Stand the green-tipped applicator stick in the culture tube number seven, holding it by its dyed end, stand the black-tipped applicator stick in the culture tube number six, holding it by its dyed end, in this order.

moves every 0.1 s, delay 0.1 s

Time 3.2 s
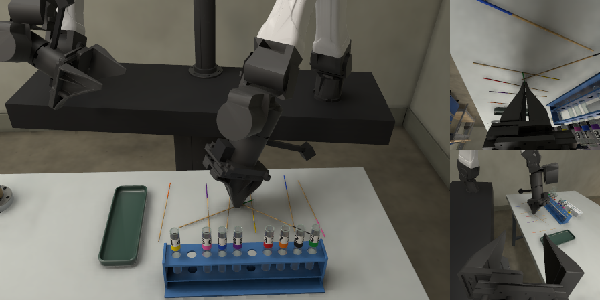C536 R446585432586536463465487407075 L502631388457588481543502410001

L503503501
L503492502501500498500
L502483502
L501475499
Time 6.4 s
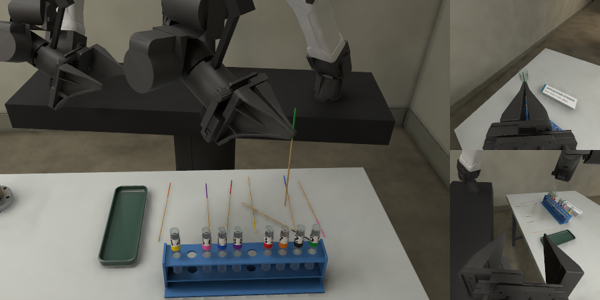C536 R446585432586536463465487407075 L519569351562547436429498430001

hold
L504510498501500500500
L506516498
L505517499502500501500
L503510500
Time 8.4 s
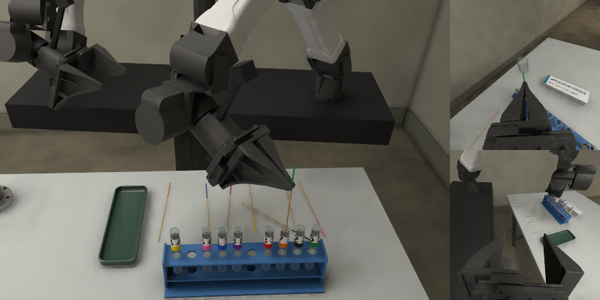C536 R446585432586536463465487407075 L520593351561549438429499430001

L500530501
L499521501
L500514501
L501511501
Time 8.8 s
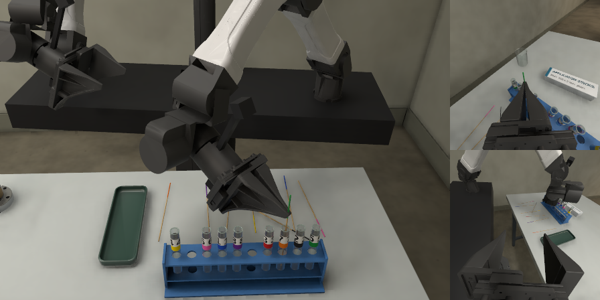C536 R446585432586536463465487407075 L519602351561549437429499430001

hold
hold
hold
L501503500501500500517
L500500500
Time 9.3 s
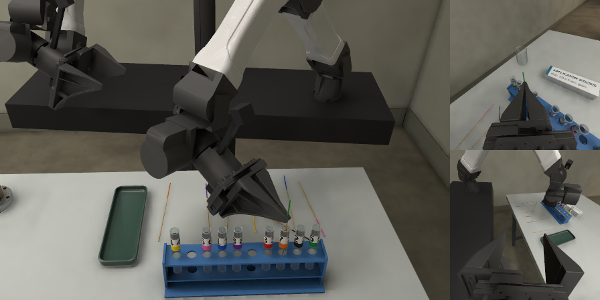C536 R446585432586536463465487407075 L520604351561548437429499430001

L492495508
L486489516
L480483520500499500500
L481479518
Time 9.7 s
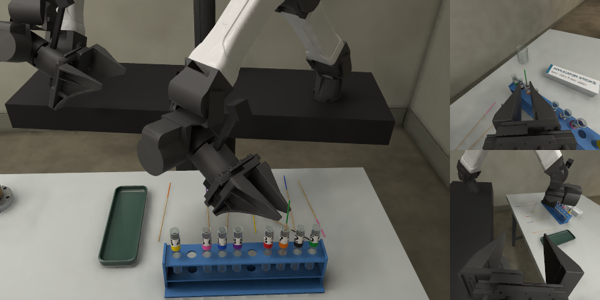C536 R446585432586536463465487407075 L517602354561549438429500430018

L488483511
L495493505
hold
hold
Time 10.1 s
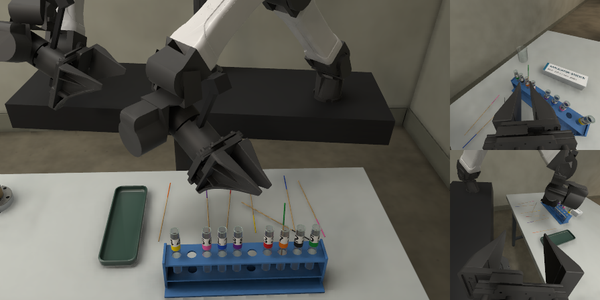C536 R446585432586536463465487407075 L512597359562549439430500429018

L500492499495497507500
L501485500490493516500
L501481502486488526500
L502479503483483534500
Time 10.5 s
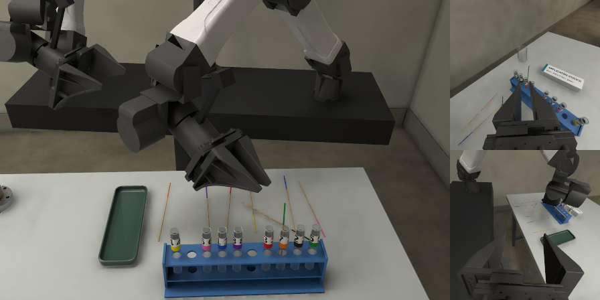C536 R446585432586536463465487407075 L512595359560551438433490427018

L504482503482480538500
L506486504483477540500
L507491506485475539500
L507495507486473539500
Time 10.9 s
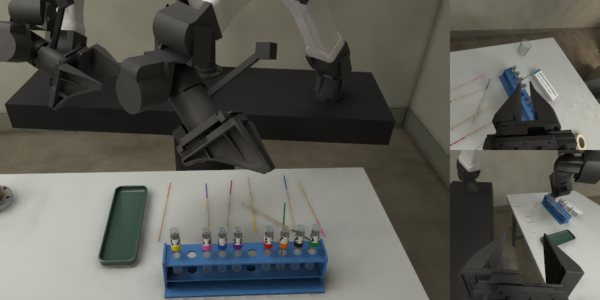C536 R446585432586536463465487407075 L514589361545566440477444421018

L507498507488472538500
L508500507490471537500
L509502508492468536500
L510505509494466535500
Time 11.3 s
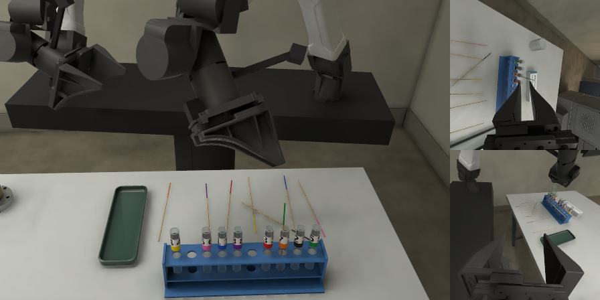C536 R446585432586536463465487407075 L517589363533576444531435430018

L510508509496465533500
L510510509498464532500
L510512509500462530500
L510514509502461529500
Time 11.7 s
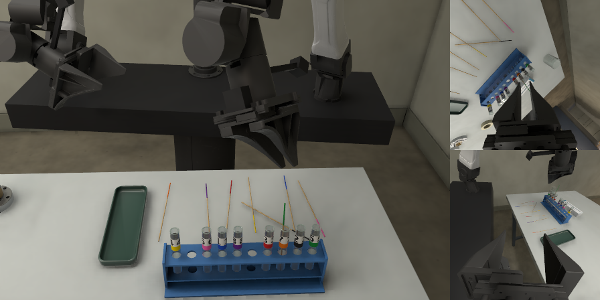C536 R446585432586536463465487407075 L522593367519587454587464468018

L510517509504459527500
L509520509506459525500
L509524509509458523500
L510529509512458520500
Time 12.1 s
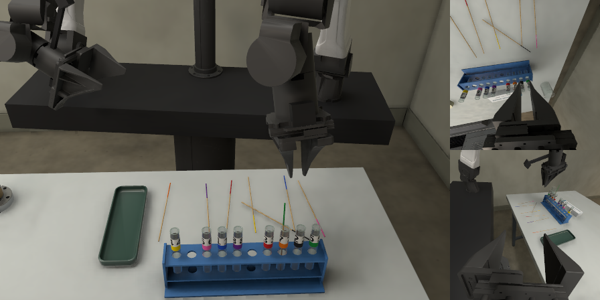C536 R446585432586536463465487407075 L526601370508595469598498521018

L508534508514459517500
L506539509516462514500
L504537508515472510500
L503531505512483505500
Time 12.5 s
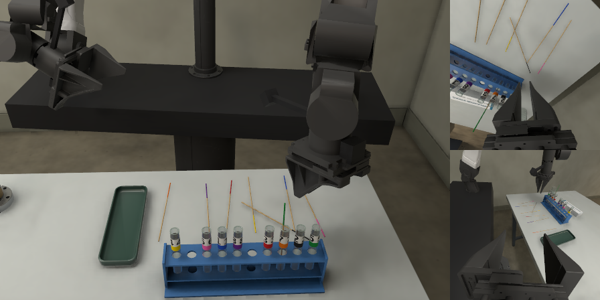C536 R446585432586536463465487407075 L528614373498599490572509569018

L502523502508491502500
L501516500505496501500
L500510499503499500500
L500507498
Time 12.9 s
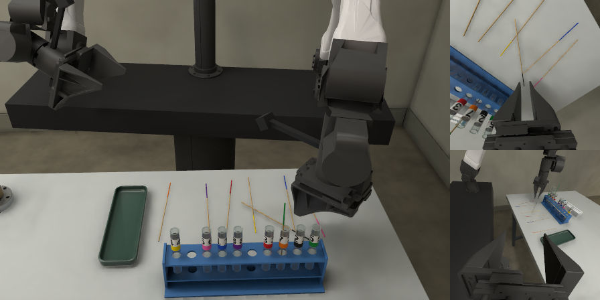C536 R446585432586536463465487407075 L529622374496600499563503577018

hold
L501502500
hold
hold
L502508497
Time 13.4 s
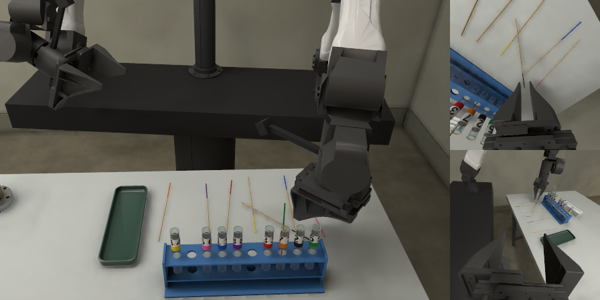C536 R446585432586536463465487407075 L529623374496600500563503577018

L503514494
L503518493
L502518495
L501515497499500500500
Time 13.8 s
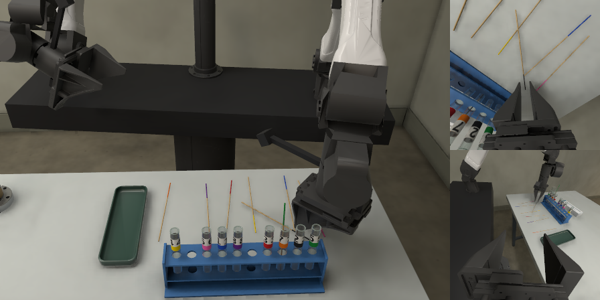C536 R446585432586536463465487407075 L530628372496600500563502578018

L501512498
L501511500
L501511501
L501509502
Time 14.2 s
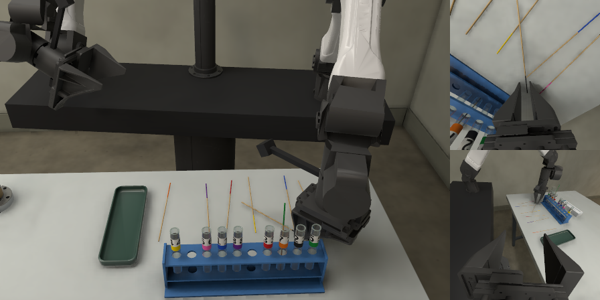C536 R446585432586536463465487407075 L530632371496600498563504578018

hold
L502506501501500499482
hold
hold
hold
